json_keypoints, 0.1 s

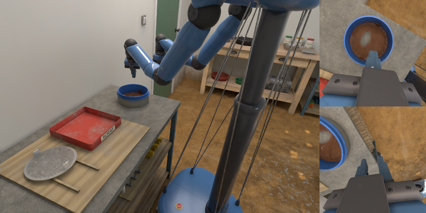R 569 -237 186, 1 -1 -100, -8 -100 1, 30. L 604 -5 207, 17 -30 -94, -88 -48 0, 0. Base. Camera -243 945 703, 48 -72 -50, -81 -58 6
{"right": {"points": [567.0, -236.5, 306.0, 570.5, -212.5, 185.9, 566.6, -262.1, 186.2]}, "left": {"points": [584.3, 30.9, 319.9, 595.3, -10.0, 207.2, 612.9, -0.3, 207.1]}, "base": [0.0, 0.0, 0.000]}

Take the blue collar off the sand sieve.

{"right": {"points": [587.9, -191.1, 309.7, 591.3, -166.1, 189.7, 587.0, -215.7, 189.6]}, "left": {"points": [584.2, 30.3, 320.0, 595.4, -10.6, 207.2, 613.0, -0.9, 207.2]}, "base": [-0.1, -0.1, 0.000]}
